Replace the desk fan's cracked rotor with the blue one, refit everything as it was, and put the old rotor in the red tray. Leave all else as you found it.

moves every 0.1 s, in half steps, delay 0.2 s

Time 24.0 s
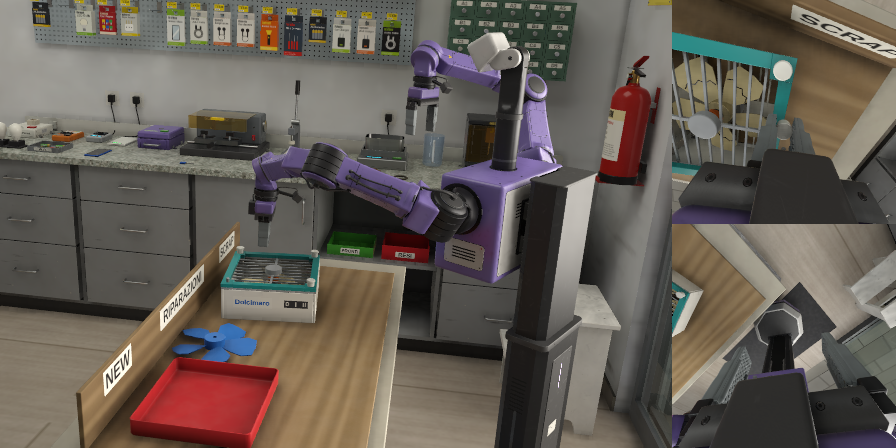C517 R564585750500600500566500575094e649554765 L456663707497600499502501600021e500586637

L524594565
L518602546501500498500
L510594525
L505576509
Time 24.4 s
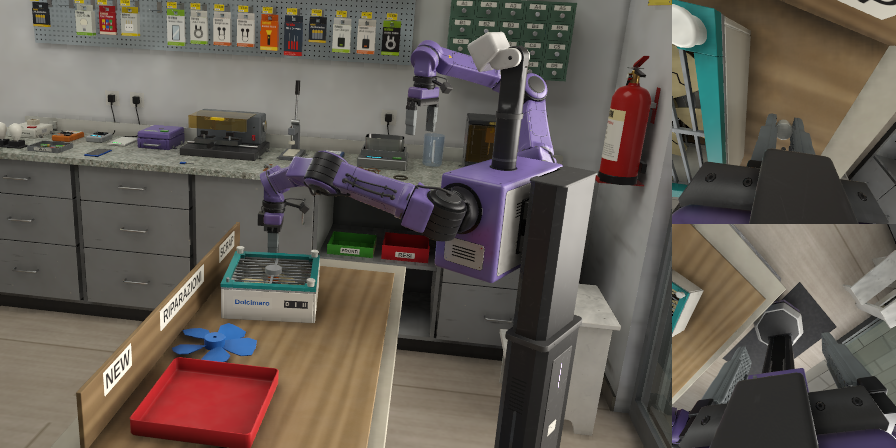C517 R564585750500600500566500575094e649554765 L460679721500600499502501600021e502596652

L503552499e497552507
L502534496e497540501
L502518496
L504506497502500501516
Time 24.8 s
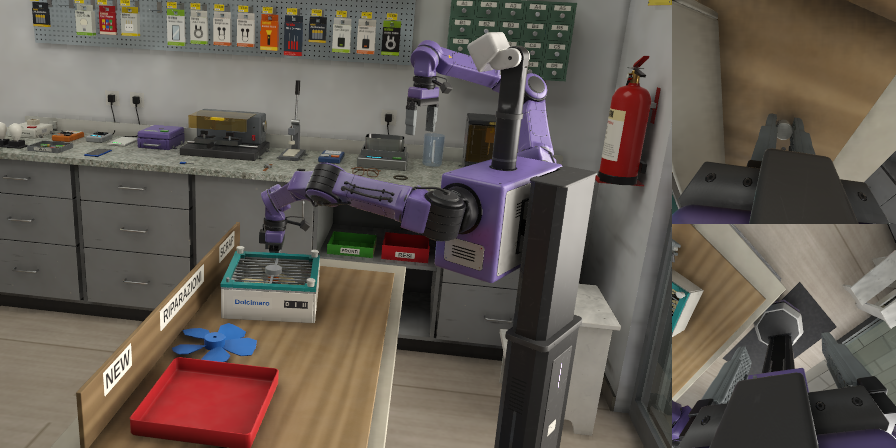C517 R564585750500600500566500575094e649554765 L461691722500600500502500600021e502603655

hold
hold
hold
hold
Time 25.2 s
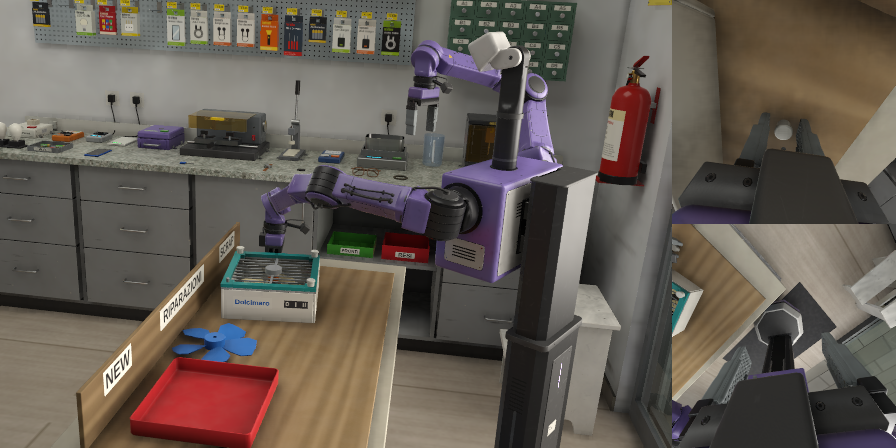C517 R564585750500600500566500575094e649554765 L461691722500600500502500600037e502603655

hold
L503482499
L503458499
L501422498
L499396493
L490378484e497462474
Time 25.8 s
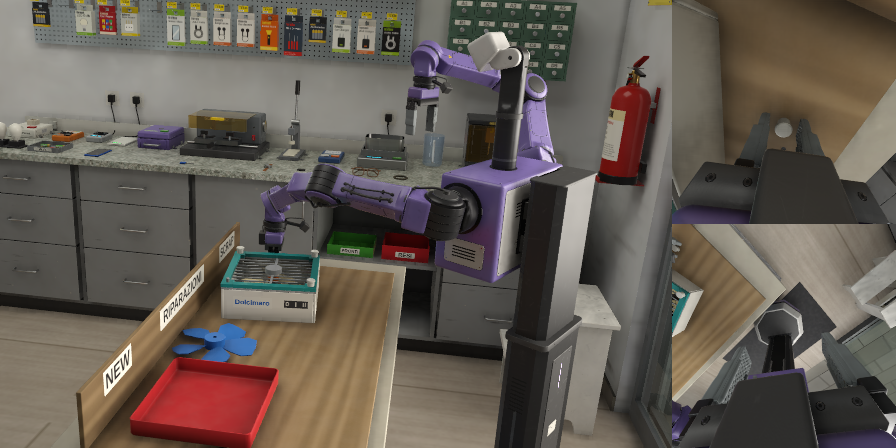C517 R564585750500600500566500575094e649554765 L460687722500600500502500600037e502599654

L480376473e497466470
L462388455e494478466
L447404439e493486463
L431434422e490502466
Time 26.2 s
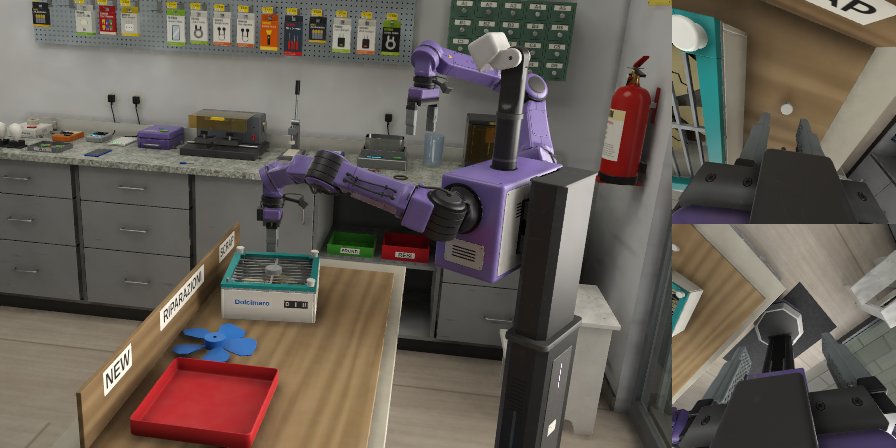C517 R564585750500600500566500575094e649554765 L457666719500600501502499600037e502590647

L425458415e489514472
L433482422e488524483
L450498438e488530492
L473514463e488534501
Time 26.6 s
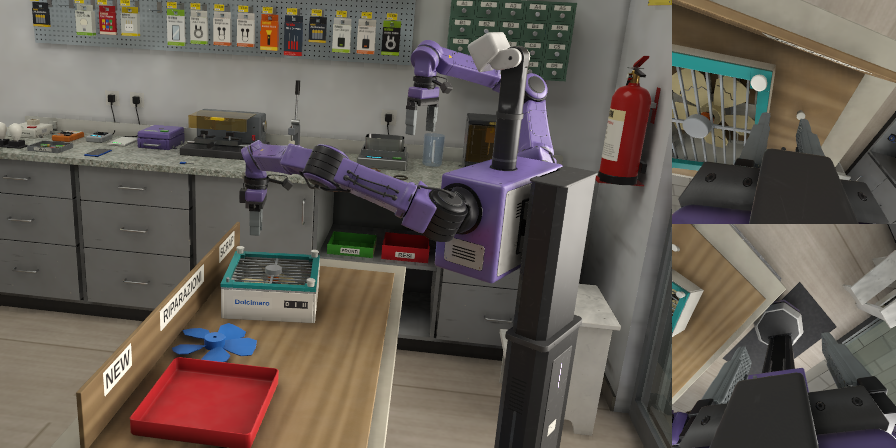C517 R564585750500600500566500575094e649555765 L444654705500600501502499600037e500588640

L493526483
L503522495
hold
hold
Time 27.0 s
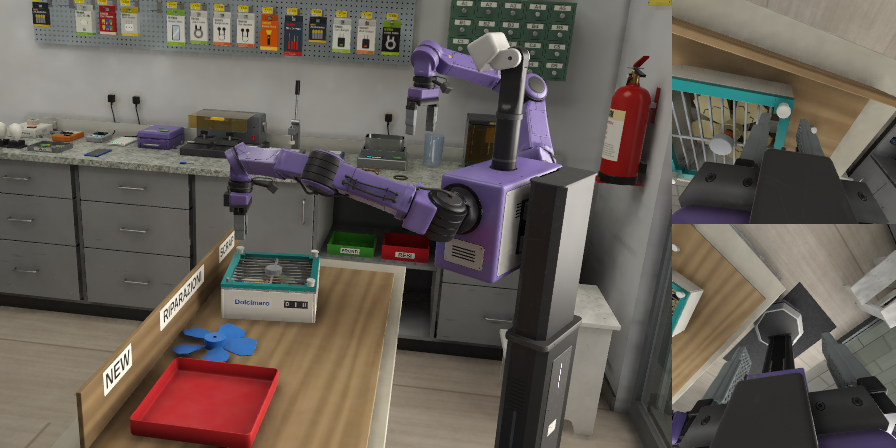C517 R564585750500600500566500575094e649554765 L438656699500600501502499600037e499591638

hold
L507514499499500502497
L506528501
L504544500
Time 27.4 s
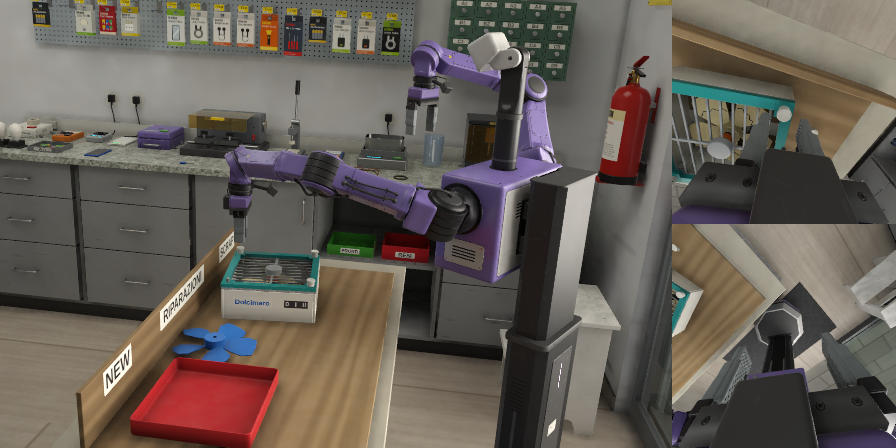C517 R564585750500600500566500575094e649554765 L438657699500600501502499600034e499591639

L504548500
L505540498500500500500
L507528499
L507512499
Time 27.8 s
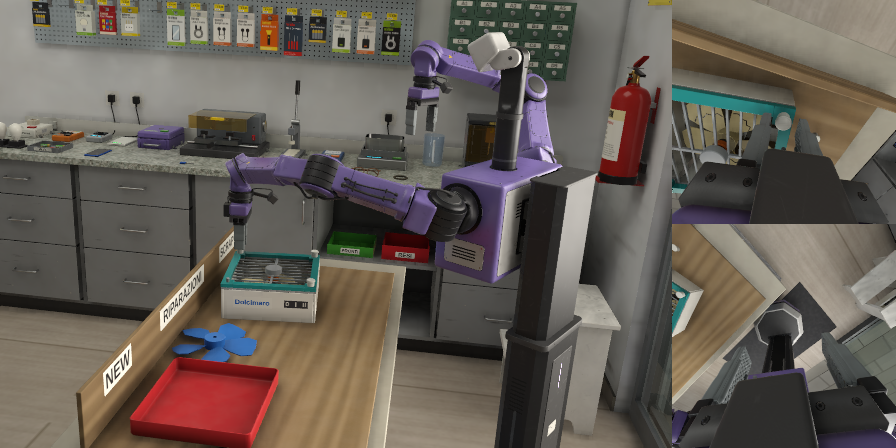C517 R564585750500600500566500575094e649554765 L438665699500600500502500600034e498594639

hold
hold
L505502498500500500467
hold
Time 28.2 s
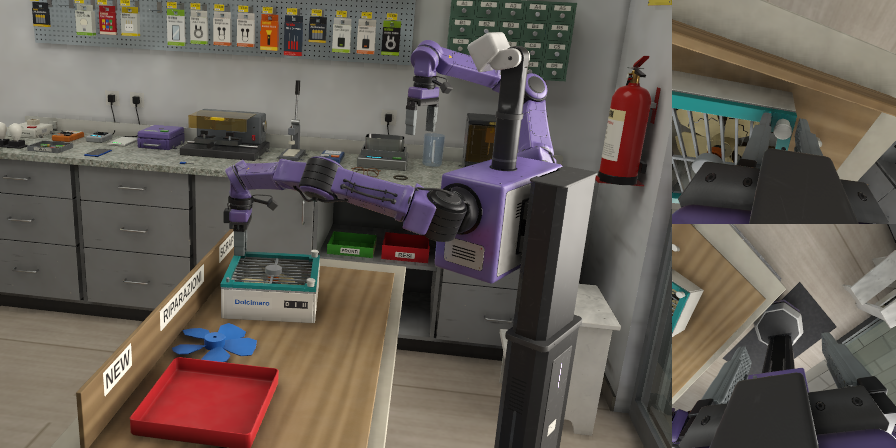C517 R564585750500600500566500575094e649554765 L438667699500600500502500600034e498595640

hold
hold
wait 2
L503500499500500513500
L500500500500500527500
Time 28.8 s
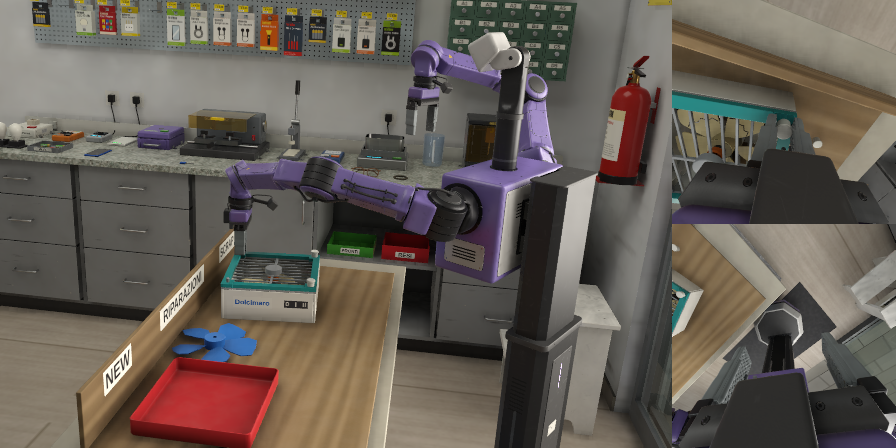C517 R564585750500600500566500575094e649554765 L438667699500600500502500600021e498595640

L498498499500500538500
L500498500501500536500e500486473
L500498500500500522500
L502500501501500507500
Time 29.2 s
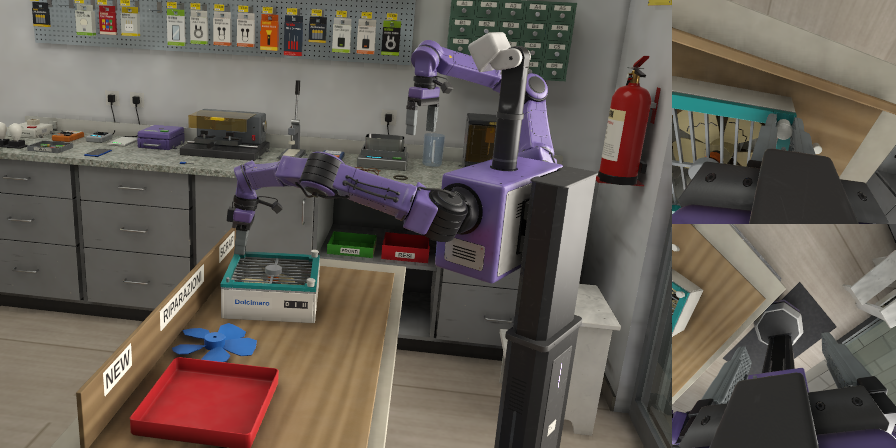C517 R565585750500600500566500575094e649554765 L438667699483599500502500600021e499589634

L502496501500500491500
L504492500499500484500
L504482500501500485500
L506476501500500491500
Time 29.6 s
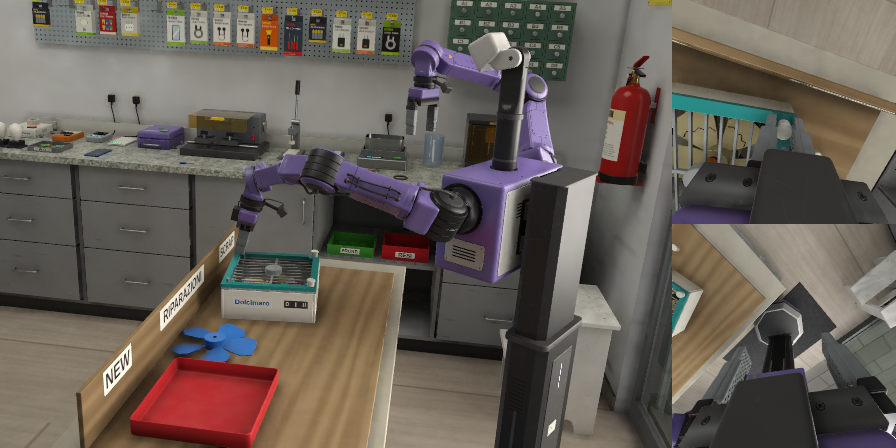C517 R564585750500600500566500575094e649555765 L438666699481598500502500600021e499589634

L506480501
hold
hold
hold
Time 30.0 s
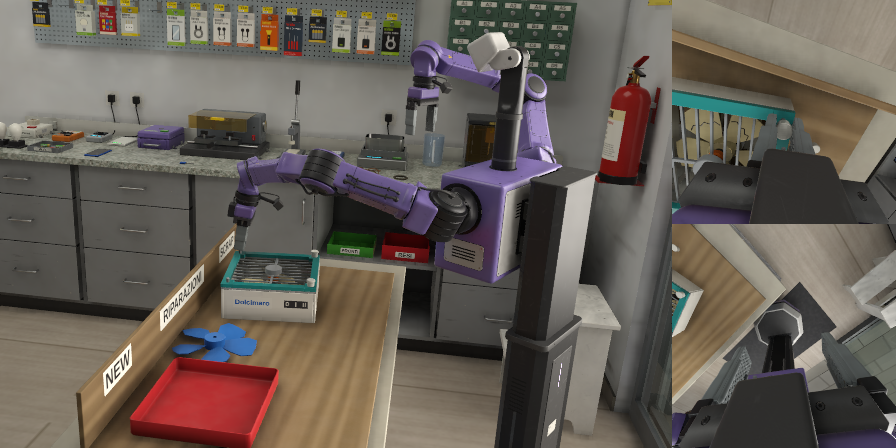C517 R564585750500600500566500575094e649554765 L438663699486599500502500600021e499589635

hold
hold
hold
L508490502501500498500
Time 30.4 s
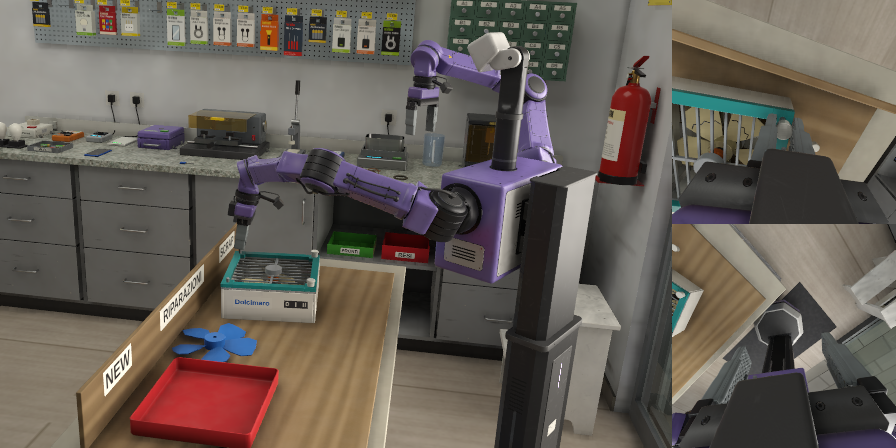C517 R564585750500600500566500575094e649555765 L438663699486599500502500600021e499589635

L515484505
L535484519500500496500
L558494532500500496500
L583502549500500491500e501506521
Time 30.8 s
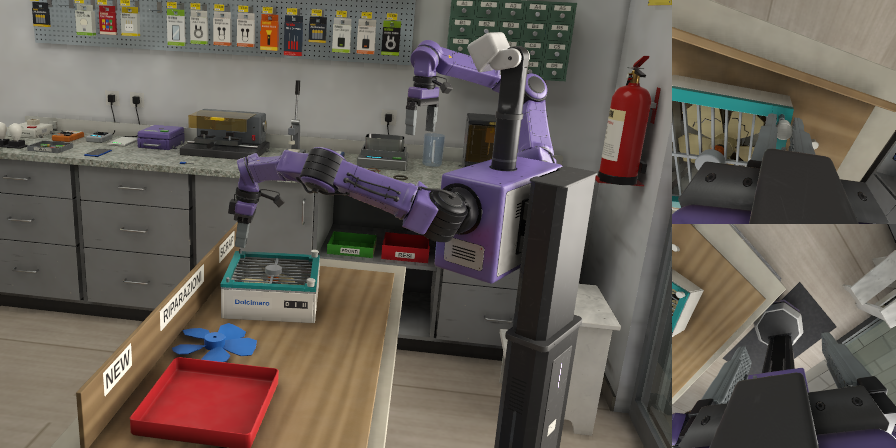C517 R564585750500600500566500575094e649555765 L440661700487599500502500600021e500587635

L597510557501500489500e502508523
L604524561499500488500e502512532
L602538560499500488500e502516537
L591558555501500489500e499528539
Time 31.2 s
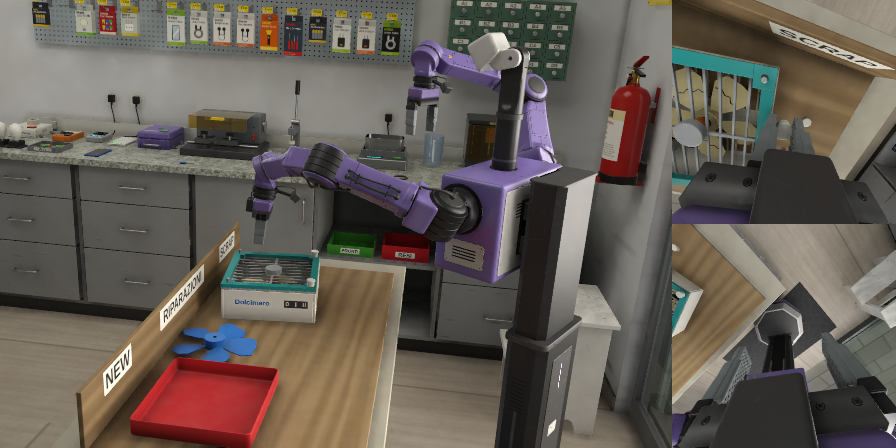C517 R564585750500600500566500575094e649555765 L455662710493600500502500600021e501586639

L580576547502500492500e497538539
L559594535501500494500e494552535
L541600522e492560531
L523590511
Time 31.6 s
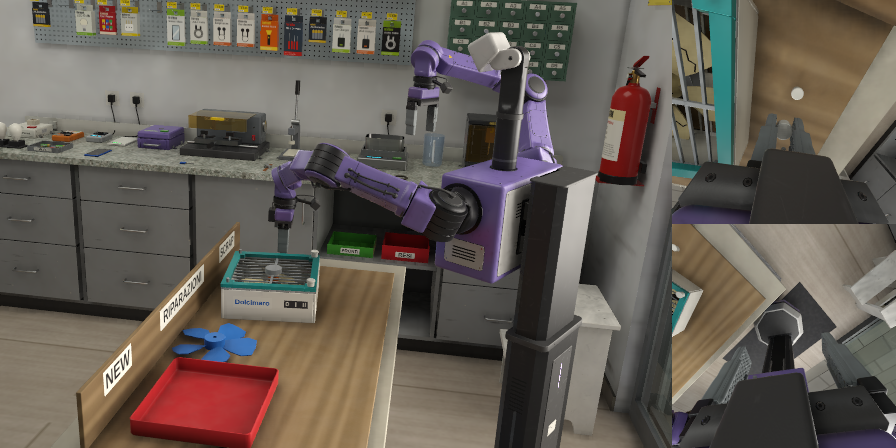C517 R564585750500600500566500575094e649555765 L470675719499600500502500600021e501590647

L512572503
L506548501
L504532500
L504516500
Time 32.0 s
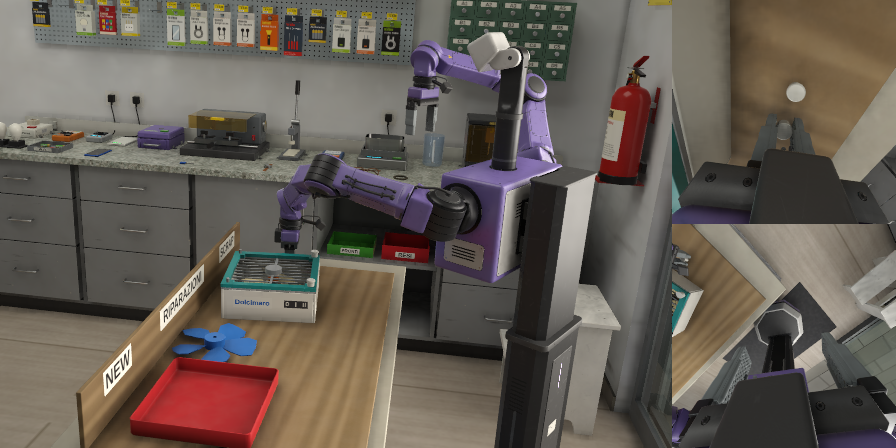C517 R564585750500600500566500575094e649554765 L472689720499600500502500600021e501596651

L503506499500500500516
L503502499
hold
hold
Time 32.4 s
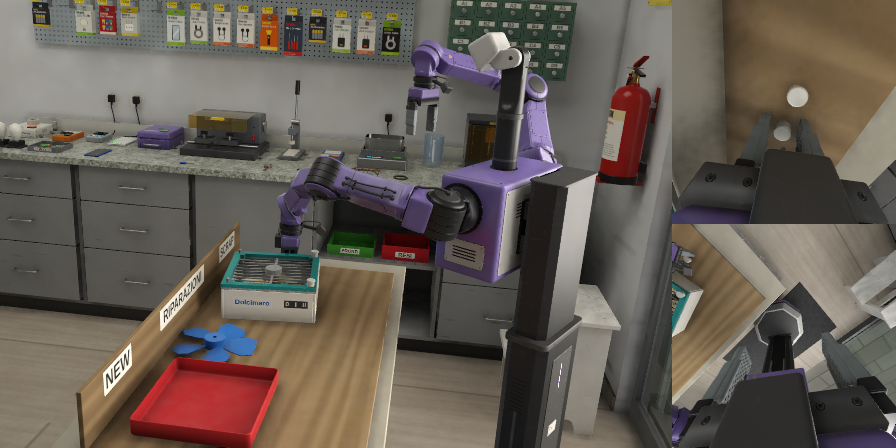C517 R564585750500600500566500575094e649554765 L472691720500600500502500600037e501597651

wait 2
L502484501
L504462500
L504428500e498478477
L509404495e498468468
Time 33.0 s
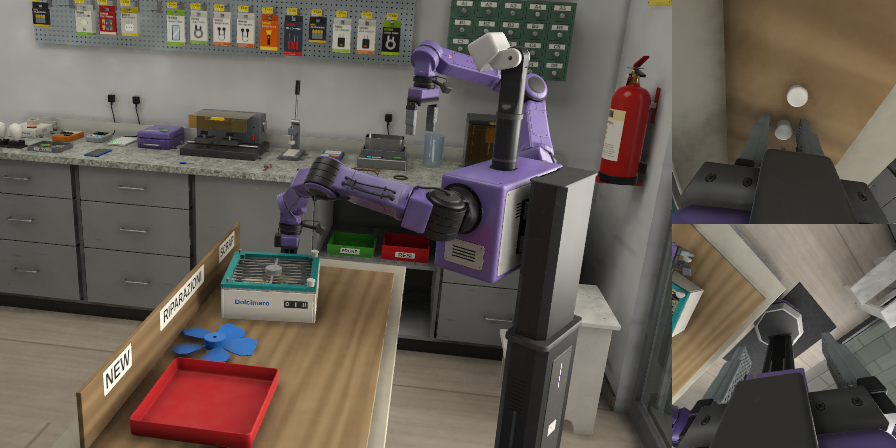C517 R564585750500600500566500575094e649554765 L472689721500600500502500600037e501596651

L514386489
L521382479
L532384466
L545394453e506450427
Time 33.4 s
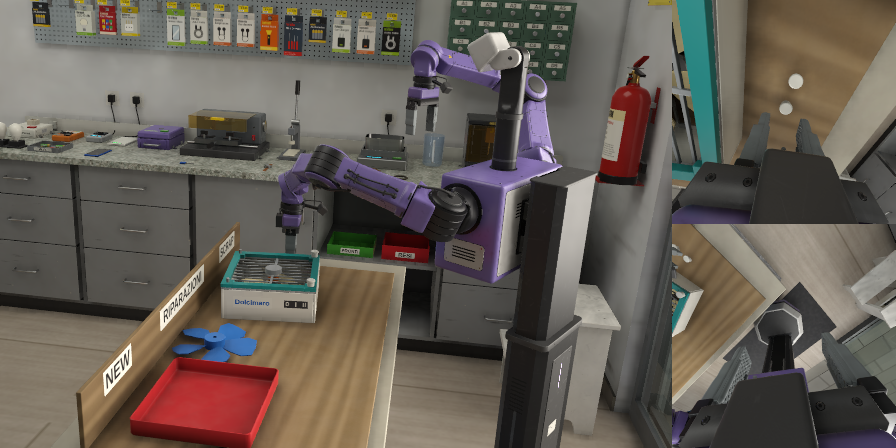C517 R564585750500600500566500575094e649554765 L474670719499600500502500600037e502586644

L560416435e505460411
L570442423e503474402
L570474418
L563502428
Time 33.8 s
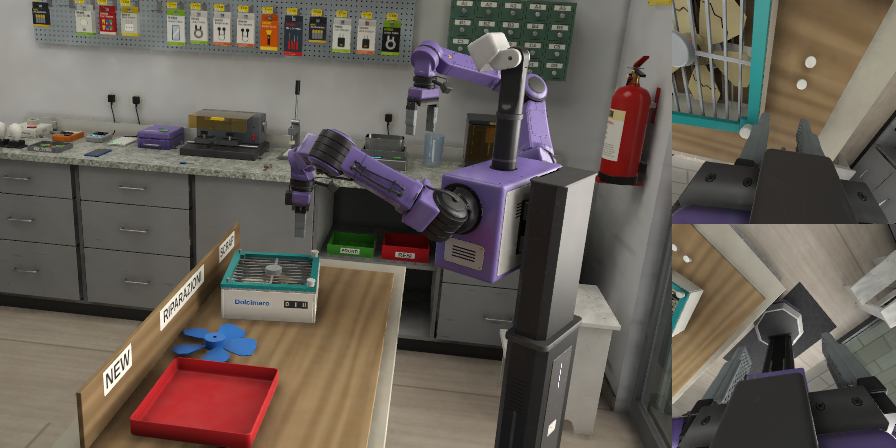C517 R564585750500600500566500575094e649555765 L482653708499600501502500600037e504575630

L543524452
L524534478
L510528494
hold
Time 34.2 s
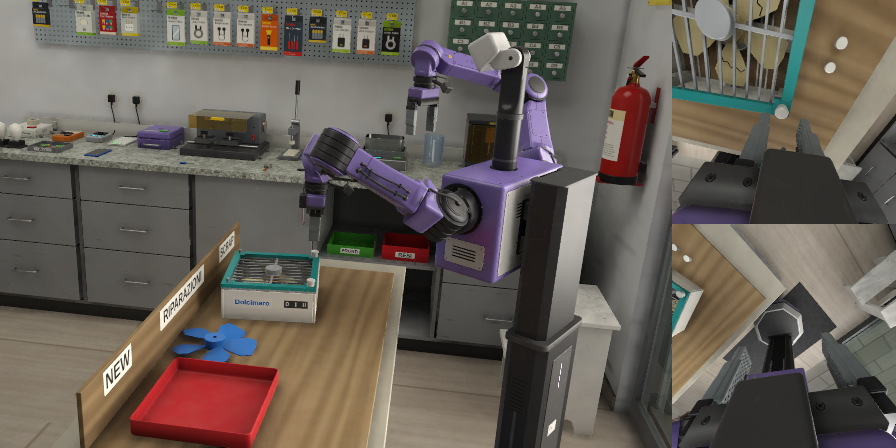C517 R564585750500600500566500575094e649554765 L491655698499600500502500600037e505574620

hold
hold
hold
hold
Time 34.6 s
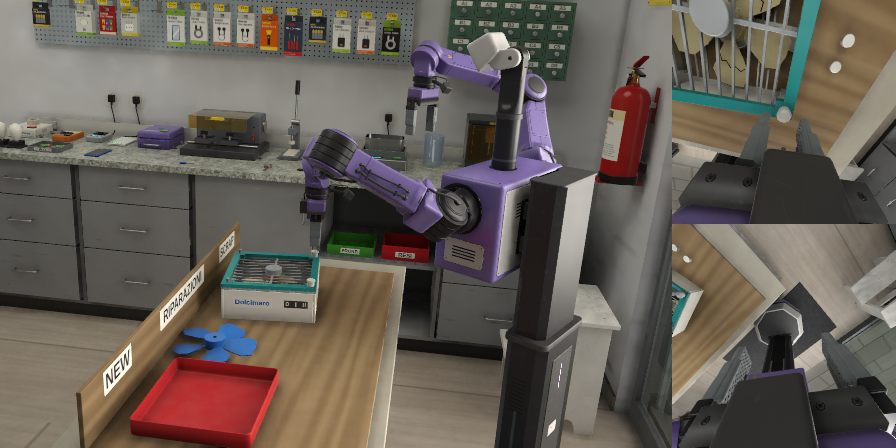C517 R564585750500600500566500575094e649554765 L491657698500600500502500600037e505575620

L501500503
hold
L501500503
hold
hold
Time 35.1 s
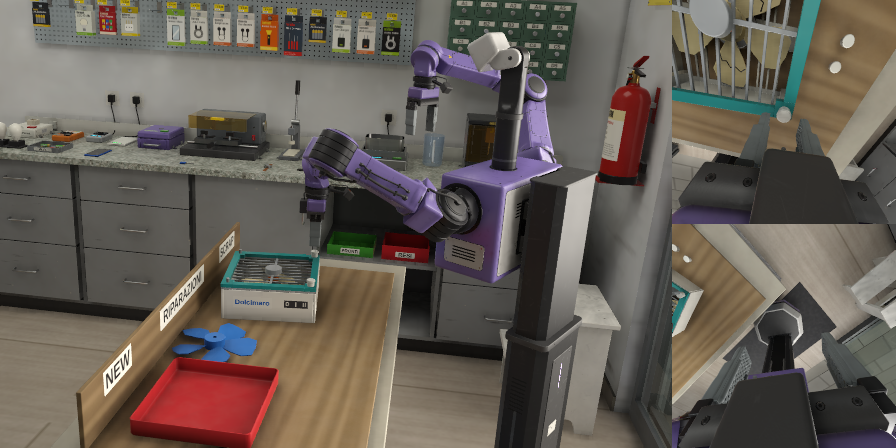C517 R564585750500600500566500575094e649554765 L490657698500600500502500600037e505575621

hold
L504514500500500500497
L506528501
L506544501e483532498
L506548501
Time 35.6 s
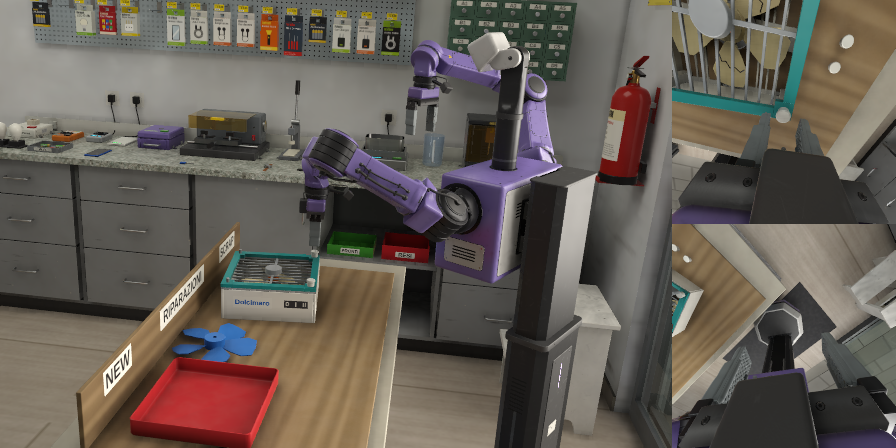C517 R564585750500600500566500575094e649554765 L490658698500600500502500600034e504575621

L504542500
L502528501
L504514502
L504506500
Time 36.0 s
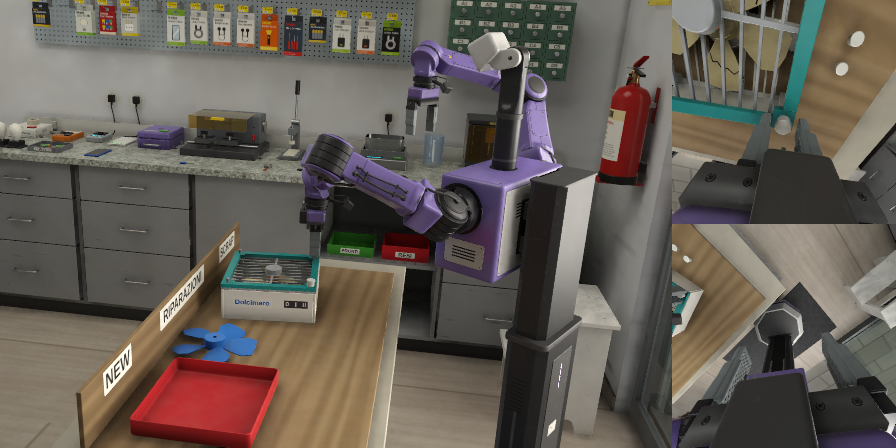C517 R564585750500600500566500575094e649554765 L491666698500600500502500600034e503578623

L504502500
L504502500500500500467
hold
hold
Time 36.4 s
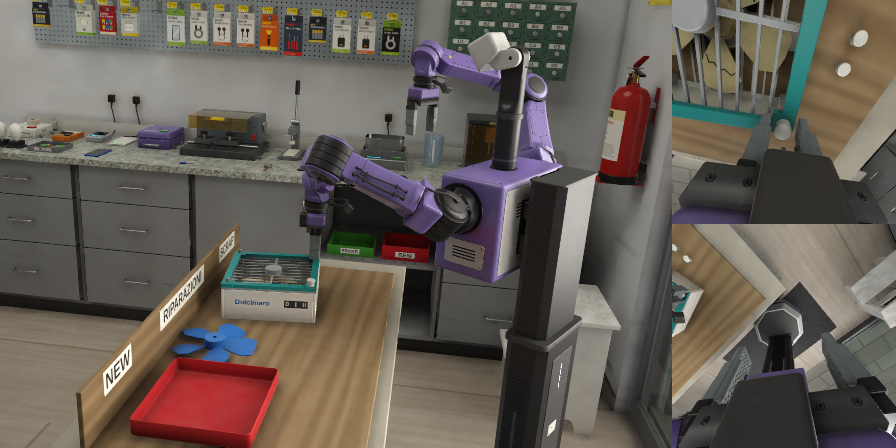C517 R564585750500600500566500575094e649554765 L491667698500600500502500600033e503578623

hold
hold
hold
L502500501500500513500
L499500502500500527500
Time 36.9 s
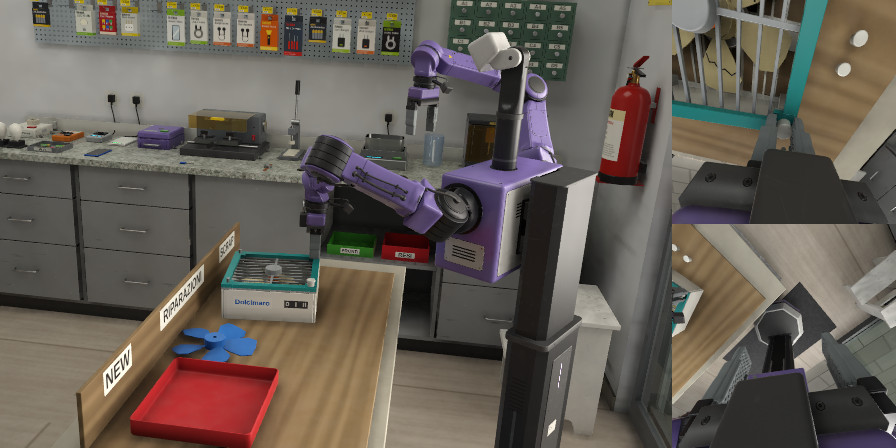C517 R564585750500600500566500575094e649554765 L491667698500600500502500600021e503578623

L497498501502500537500
L497498501501500536500
L499498502500500522500
hold
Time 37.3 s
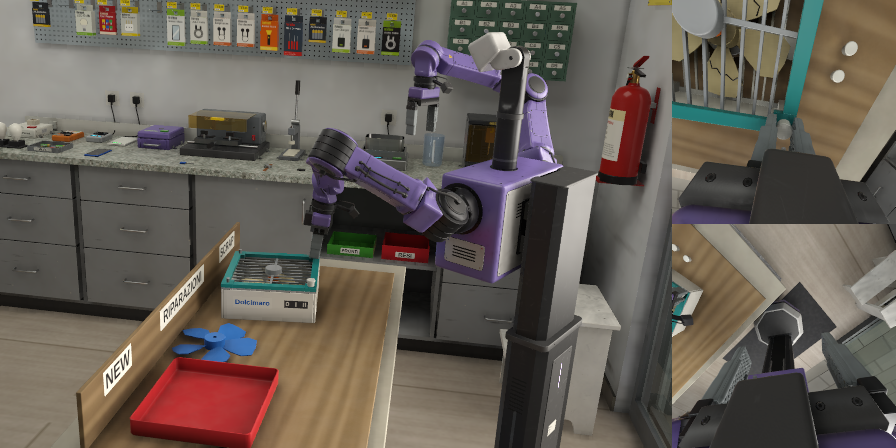C517 R565585750500600500566500575094e649554765 L490667698481598501502500600021e505574624

L501496503499500493500e487524481
L502492501501500485500e485528475
L502482501501500485500e487524472
L504476502501502489500e493512477
